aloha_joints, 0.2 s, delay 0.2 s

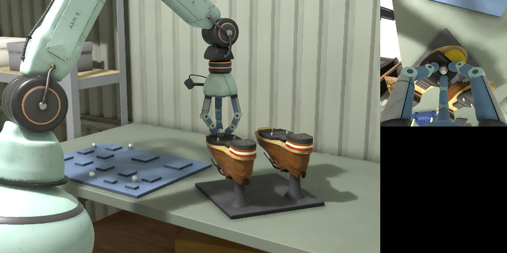R joints 24 16 106 5 50 -7, 408 -185 956, 0 0 -100, 94 -33 0, 24, tips 0 -20 146, 17 10 147, -17 10 147. Torso joints 232. Base. Camera -780 -982 1295, 78 59 -23, 60 -80 -1
[0.418, 0.272, 1.844, 0.086, 0.869, -0.130, 0.17, 0.000, -0.020, 0.146, 0.017, 0.010, 0.147, -0.017, 0.010, 0.147, 0.232, 0.000, 0.000, 0.000]

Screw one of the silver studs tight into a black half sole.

[0.421, 0.274, 1.841, 0.086, 0.871, -1.023, 0.17, 0.000, -0.019, 0.146, 0.017, 0.010, 0.147, -0.017, 0.010, 0.147, 0.232, 0.000, 0.000, 0.000]
